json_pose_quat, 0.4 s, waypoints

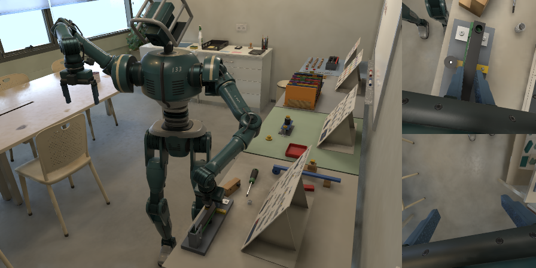R 389 -254 483, 0 0 -100, 0 100 0, 110. L 435 268 74, -42 10 -90, 24 97 -1, 20. Base. Camera 1439 435 925, -87 -18 -46, -19 98 -3
{"right": {"position": [0.389, -0.254, 0.483], "rotation": [0.000, 0.000, 1.000, 0.001], "gripper": 0.110}, "left": {"position": [0.435, 0.268, 0.074], "rotation": [0.219, -0.120, -0.968, -0.024], "gripper": 0.020}, "base": [0.000, 0.000, 0.000]}

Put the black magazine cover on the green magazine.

{"right": {"position": [0.390, -0.253, 0.483]}, "left": {"position": [0.433, 0.265, 0.071], "rotation": [0.217, -0.116, -0.969, -0.023], "gripper": 0.012}}
